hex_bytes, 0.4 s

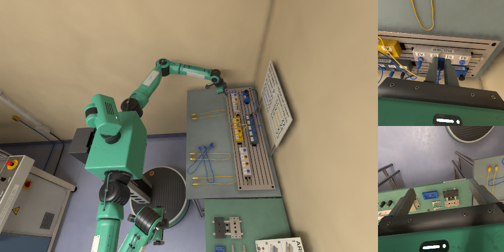R -229 925 98, 0 100 0, 0 0 100, 110. L 141 1148 1029, 34 94 -4, 12 0 99, 14. Base. Camera 1298, -10 83 55, 99 12 0

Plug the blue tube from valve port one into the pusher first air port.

80080080080080080000062C86589877A4AA6D1FF2800800800
